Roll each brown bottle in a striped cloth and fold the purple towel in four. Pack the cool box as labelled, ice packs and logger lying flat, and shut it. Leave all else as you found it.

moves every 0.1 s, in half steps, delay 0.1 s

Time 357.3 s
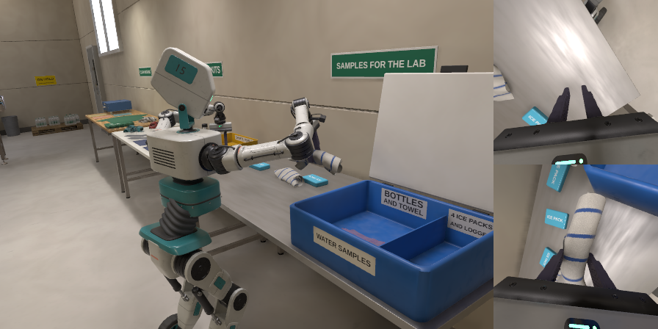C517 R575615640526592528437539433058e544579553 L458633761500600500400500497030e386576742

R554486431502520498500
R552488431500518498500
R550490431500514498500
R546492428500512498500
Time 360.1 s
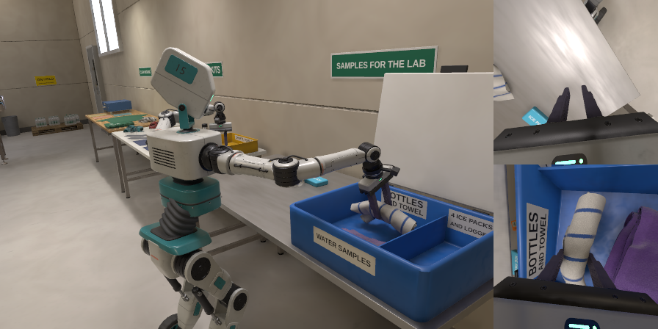C517 R622651558529594519421535450058e530594527 L458633761500600500400500497030e386576742

hold
hold
hold
R500498500
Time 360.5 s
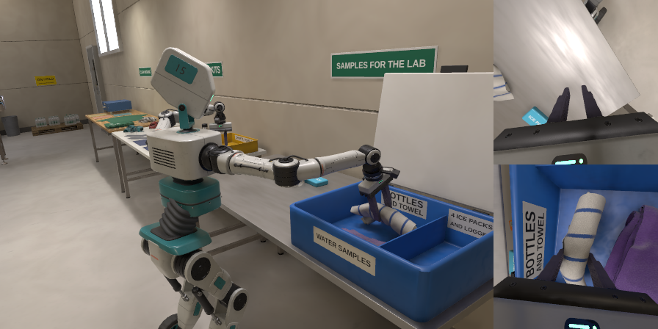C517 R622652559529594519421535450058e530594528 L458633761500600500400500497030e386576742

R500498500
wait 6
R502504502
R504512504
R510522505498500500500
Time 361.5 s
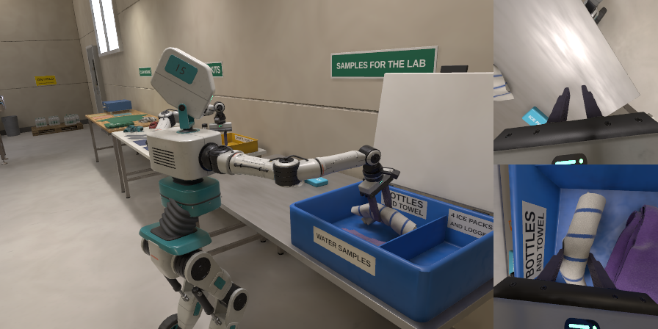C517 R623653559529594519421535450058e530594528 L458633761500600500400500497030e386576742

R515526509
R519522512
R521518514498500502500
R521516514
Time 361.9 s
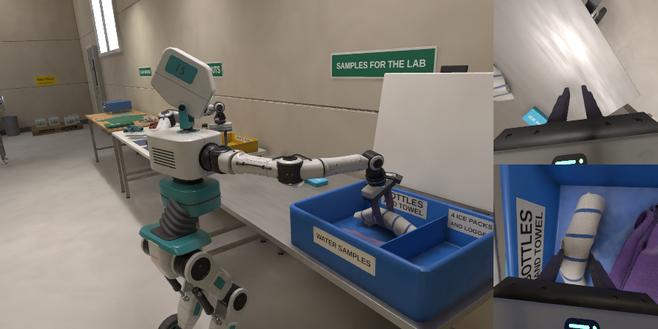C517 R626659561529594518420534450058e533594531 L458633761500600500400500497030e386576742

R521512514
R519508514498500500500
R519506512
R515504511
